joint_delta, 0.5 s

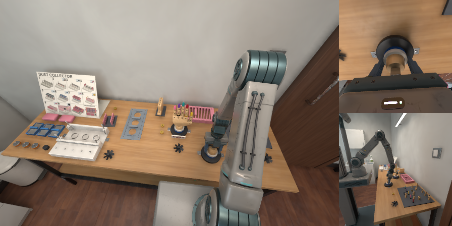R joints 7 40 -1 126 -3 29 -4, 390 -49 44, -27 0 -96, -1 -100 0, 65. Torso joints 555. Base. Camera 2 158 784, 66 7 -75, 10 -99 0

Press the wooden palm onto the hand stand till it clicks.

R500485500503500511500511 B500500500
